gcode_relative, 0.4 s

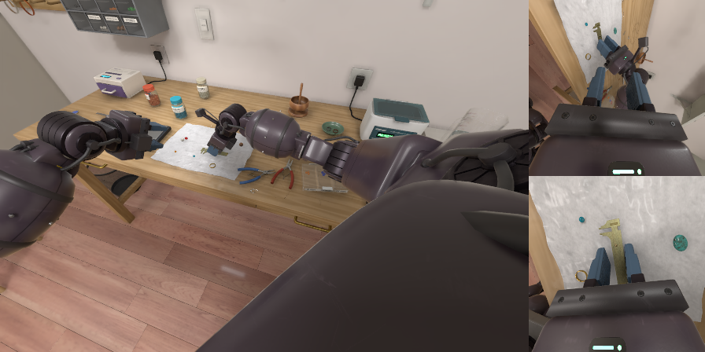R 762 -253 22, 45 30 -84, 57 -82 2, 26. L 707 -89 192, 41 -71 -57, 15 -57 81, 36. Camera 214 -48 502, 52 -41 -75, -62 -78 0

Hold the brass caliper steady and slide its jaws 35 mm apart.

T1 G91 G1 X0.1 Y-1.4 Z4.1 A0.4 B-0.2 C0.0 S15.7
